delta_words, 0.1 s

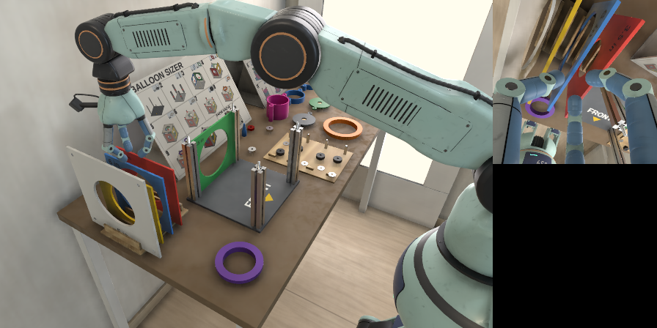R -259 467 665, 0 100 0, 52 0 85, 29, tips 0 -22 146, 19 11 146, -19 11 147. Base. Camera 690, 0 60 80, 100 0 0

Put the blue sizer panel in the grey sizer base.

R left 3 down 12 away 2 close 1t500499500i500500500m500500500 B500500500
